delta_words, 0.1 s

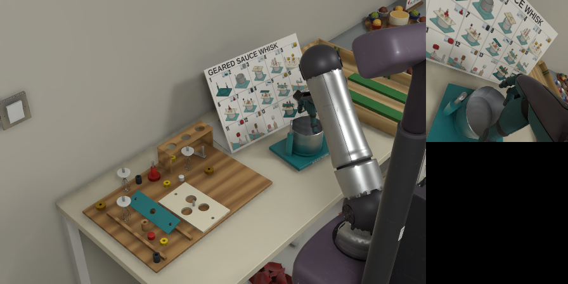R 298 1120 1543, 0 100 0, -30 0 95, 72, tips 16 -12 123, 16 106 123, 6 43 75, -10 40 70, -21 38 63. Base. Camera 1248, -1 62 79, 100 1 0

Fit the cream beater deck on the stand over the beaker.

R open 1t500500500i500500500m500500499r500500498l500500497 B500500500
